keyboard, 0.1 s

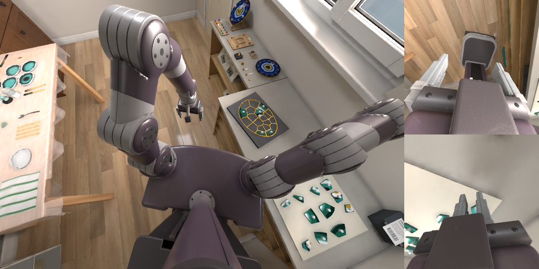R 594 751 226, -2 100 0, 61 1 79, 21. L -60 625 345, 0 100 0, 99 0 -17, 94. Base. Camera 1589, 0 93 36, 100 0 0

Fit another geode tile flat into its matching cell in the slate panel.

R> d19 f4 s12 e1
